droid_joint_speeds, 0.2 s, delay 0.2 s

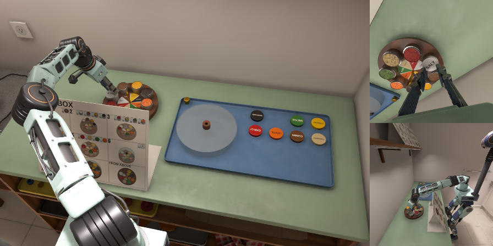R joints -52 75 -52 54 41 58 43, 676 300 87, 27 -14 -95, 47 88 0, 32. Torso joints 395. Base. Camera -165 -257 1043, 59 18 -79, 22 -97 -6

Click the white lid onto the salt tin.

[-0.01, 0.09, -0.10, -0.03, 0.13, 0.02, -0.03, 0.77, 0.000, 0.000, 0.000, 0.00]
